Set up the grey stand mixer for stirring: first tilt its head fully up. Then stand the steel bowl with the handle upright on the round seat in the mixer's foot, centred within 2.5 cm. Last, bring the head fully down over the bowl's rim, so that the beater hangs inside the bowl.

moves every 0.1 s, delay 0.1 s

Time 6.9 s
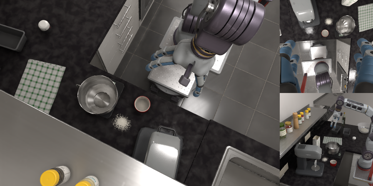C576 R526651298476597491412482543126t518426647i518574647m482574647r482426647e566622389

hold
R501505499500497501500t500504500i500496500m500496500r500504500
R501512498500493502500t500507500i500493500m500493500r500507500
R502519497500489504500t500510500i500490500m500490500r500510500
R503525495500486505500t500510500i500490500m500490500r500510500
R504528494500484505500t500509500i500490500m500490500r500510500
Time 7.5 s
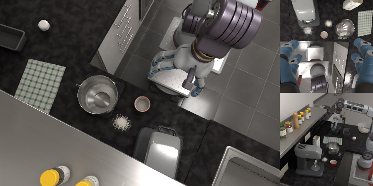C576 R527657297473596488408478533114t518435647i518565647m482565647r482435647e566622391

R503530494500483505500t500507500i500489500m500489500r500511500
R504531494499482506500t500505500i500489500m500489500r500511500
R504532495499482506500t500505500i500489500m500489500r500511500
R503532495499482506500t500506500i500489500m500489500r500511500
R503531494500482505500t500507500i500489500m500489500r500511500
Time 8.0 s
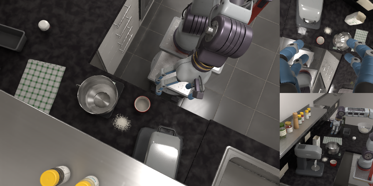C576 R528673293469593479405469503088t518446647i518549647m482549647r482451647e567623398

R504531494500482505500t500508500i500489500m500489500r500511500
R504532494499482506500t500509500i500489500m500489500r500511500
R504531495499482506500t500509500i500488500m500488500r500512500
R503531495500482506500t500509500i500494500m500494500r500506500
R503532494500482505500t500509500i500495500m500495500r500505500
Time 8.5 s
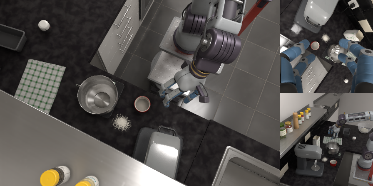C576 R530690290468589468413459473059t518458647i518533647m482533647r482467647e568623402

R503532494499482505500t500510500i500496500m500496500r500504500
R503532494499483506500t500505500
R503532494500483506500t500506500
R503531494500482506500t500504499i500495499m500495499r500505499
R503531494500482506500t500510497i500487496m500487496r500513496
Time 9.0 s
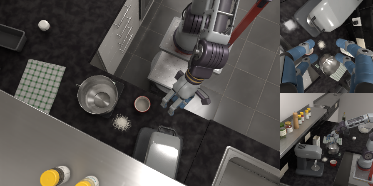C576 R532707286471586458431450448043t518469647i518528647m482528647r482472647e568623401

R503531495499482506500t500502500i500500499m500500499r500500499
R503532494499482505500i500504501m500504501r500496501
R503532495500482505500
R503531494500482506500
R503528495500484505500i500501500m500501500r500499500
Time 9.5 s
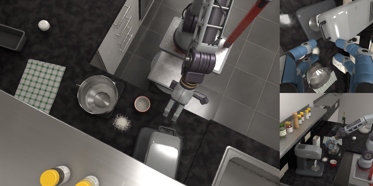C576 R534724283478583448457444429039t518472647i518527647m482527647r482473647e567623395

R502525495500486504500
R502520496500489504500
R502516497500491503500
R501509498499494502500
hold
